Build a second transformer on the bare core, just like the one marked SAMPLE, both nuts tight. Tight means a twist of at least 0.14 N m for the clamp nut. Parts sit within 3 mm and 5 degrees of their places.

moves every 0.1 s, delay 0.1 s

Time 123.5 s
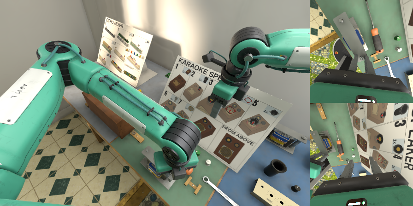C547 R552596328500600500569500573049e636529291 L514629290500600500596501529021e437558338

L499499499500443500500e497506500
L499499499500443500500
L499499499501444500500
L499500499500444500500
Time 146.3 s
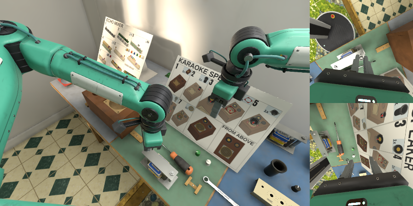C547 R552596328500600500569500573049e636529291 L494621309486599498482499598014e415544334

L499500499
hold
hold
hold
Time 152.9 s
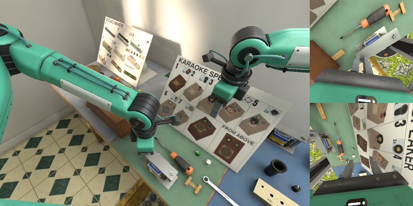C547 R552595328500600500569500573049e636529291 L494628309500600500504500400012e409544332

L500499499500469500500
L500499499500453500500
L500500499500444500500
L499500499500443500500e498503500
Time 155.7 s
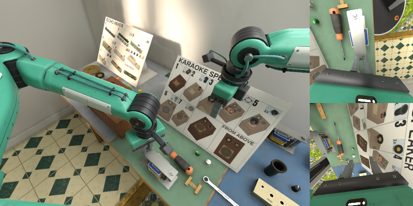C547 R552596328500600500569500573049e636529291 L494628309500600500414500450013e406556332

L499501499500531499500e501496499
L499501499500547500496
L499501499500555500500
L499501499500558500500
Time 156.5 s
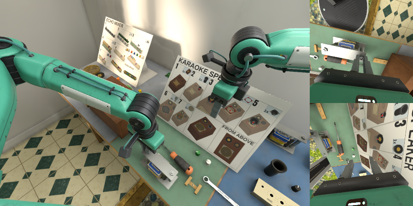C547 R552595328500600500569500573049e636529291 L494628309500600500431500572012e406552332

L499500499500557500500
L499500499500557500500e502496500
L499500499501556500500
L499500499501556500500
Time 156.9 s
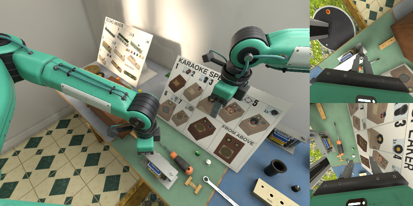C547 R552596328500600500569500573049e636529291 L494628309500600499507501600012e407550332

L499500499500557500500e501495500
L499500499500557500500
L499500499501557500500
L499500499501557500500
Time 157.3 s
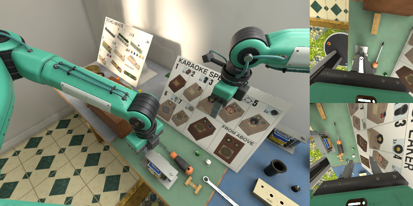C547 R552596328500600500569500573049e636529291 L494628309500600500578500562012e407548332

L499500499500557500500e501495500
L499500499500557500500
L499500499500557500500
L499500499500556500500e501497500
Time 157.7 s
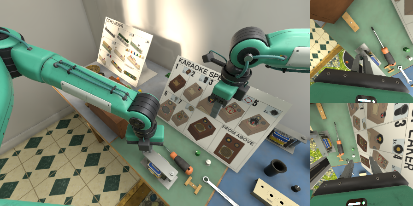C547 R552596328500600500569500573049e636529291 L494628309500600500599500484012e408546333

L499500499500556500500
L499500499501557500500
L499500499500557499500e500496499
L499500499500554499500
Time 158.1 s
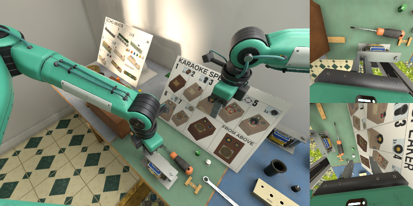C547 R552596328500600500569500573049e636529291 L494628309500600500563500422012e409545333

L499500499500541500500
L499500499500526500500
L499500499500513500500
hold
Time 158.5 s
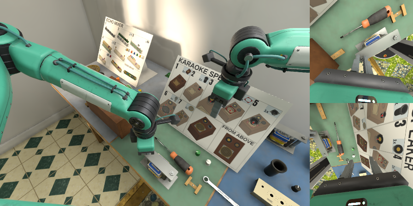C547 R552595328500600500569500573049e636529291 L494628309500600499505499400012e409544332

hold
L499500499500494500510
L499500499500485500509
L500499499500469500500
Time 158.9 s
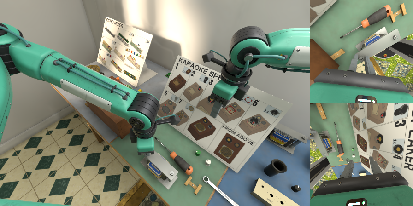C547 R552595328500600500569500573049e636529291 L493628309500600499509499400022e409544332

L500499499500453500500e500501500
L500499499500445500500
L500499499500443500500
L499500499500443500500
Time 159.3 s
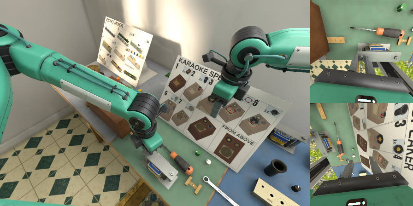C547 R552595328500600500569500573049e636529291 L494628309500600499570499428021e408544332

L499500499500443500500e500503500
L499499499500443500500
L500499499500444501500
L500500499500444501500
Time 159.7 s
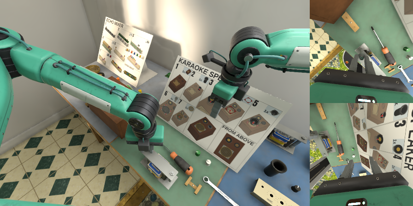C547 R552596328500600500569500573049e636529291 L493628309500600500600500504021e408546332

L500500500500443500500e499503500
L499499500500443500500
L499499499500443500500
L500499498500443500500
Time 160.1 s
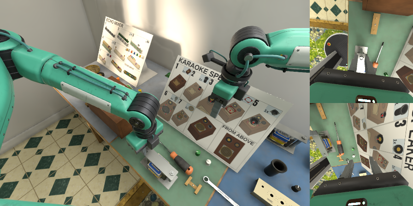C547 R552595328500600500569500573049e636529291 L493628309500600500565500576021e408548332

L500499499500443500500e500505500
L500499499500443500500
L499500499500444500500e498503500
L499500499500444500500
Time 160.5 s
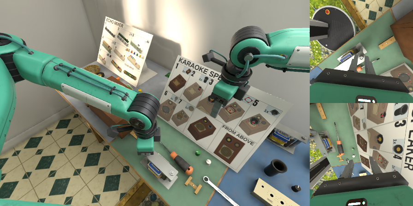C547 R552595328500600500569500573049e636529291 L494628309500600500487500599021e407550333

L499500499500443500500
L500500499499443500500e497505500
L500499499500443500500
L500499499500443500500
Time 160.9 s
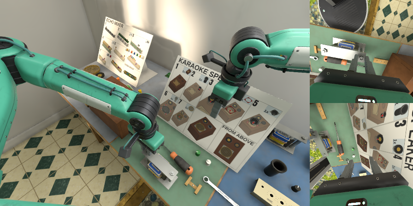C547 R552596328500600500569500573049e636529291 L494628309500600499418500557021e407552333

L499499499500444500500
L499499499500444500500e496505500
Re500502501 L499499499500445500500
L500500499500458500500
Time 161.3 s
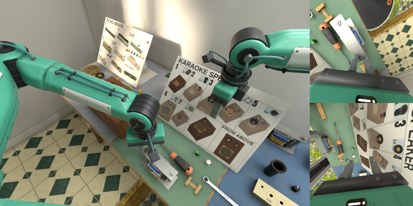C547 R552596328500600500569500573049e636530291 L494629309500600500402500479021e406555332

L500500499500475500487
L500499500500493500500e500499500
L499500499500510499500
L499500499501531499500
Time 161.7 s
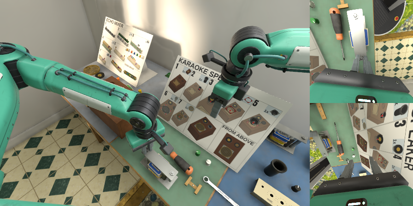C547 R552595328500600500569500573049e637529291 L494628309500600499412500452012e406556333

L499500499501548500496e501495500
L499500499500555500500
L499500499500556500500e501493500
L499500499500556500500
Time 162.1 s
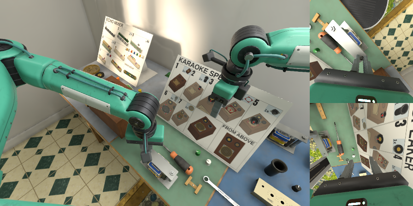C547 R552595328500600499569500573049e636529291 L494628309500600500400501508012e406553332

L499500499501557500500
L499500499501557500500
L500500499500557500500e504495500
L500500499500557500500
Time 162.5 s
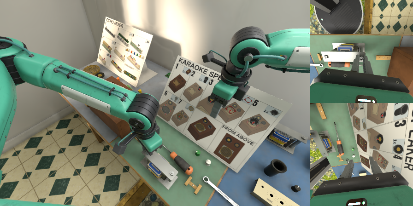C547 R552596328500600500569500573049e636529291 L494628309500600500447501585012e406552332

L500500499501556500500
L499500499501556500500e503495500
L499500499500557500500
L500500499500557500500
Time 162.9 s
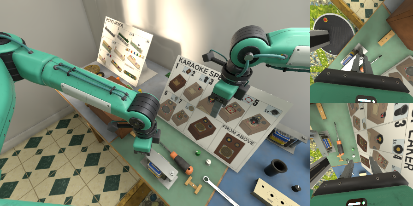C547 R552595328500600500569500573049e637529291 L494628309500600500516500599012e407549332

L500500499500557500500e503495500
L500500499500557500500
L499499499501557499500
L499499499500557499500e501496499
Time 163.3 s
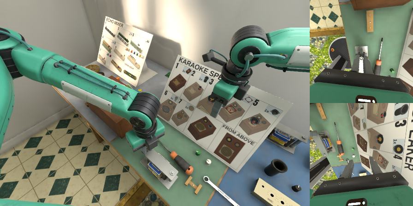C547 R552595328500600500569500573049e636529291 L494628309500600499589501545012e408547333

L499499499500557500500
L499499499501556500500
L499499499501556500500e501496500
L499499499500557500500
